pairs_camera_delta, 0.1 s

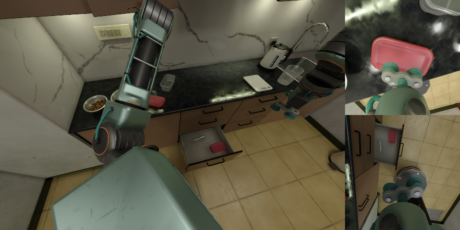R 389 -12 408, 0 59 81, 64 62 -45, 40. L -144 -149 806, 6 60 80, 94 24 -24, 40. Camera 1422, 0 -59 -81

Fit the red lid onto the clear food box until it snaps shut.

R: position x=+0 y=+0 z=+0 | L: position x=+0 y=+15 z=+20
